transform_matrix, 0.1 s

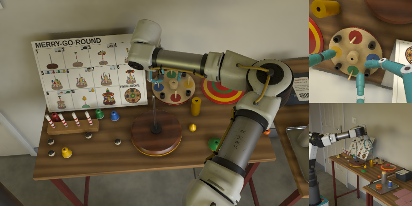R 668 -280 146, 24 -21 -95, 47 88 -8, 46, tips 0 -58 199, 13 8 200, -13 8 200. Base. Camera -40 -152 979, 58 -7 -81, -18 -98 -4
matrix: -0.852 0.468 0.237 0.668 0.426 0.880 -0.209 -0.280 -0.306 -0.077 -0.949 0.146; gripper: 0.046; thumb: 0.000 -0.058 0.199; index: 0.013 0.008 0.200; middle: -0.013 0.008 0.200
base: 0.000 0.000 0.000

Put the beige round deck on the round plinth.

matrix: -0.836 0.476 0.275 0.720 0.430 0.878 -0.213 -0.308 -0.342 -0.060 -0.938 0.109; gripper: 0.047
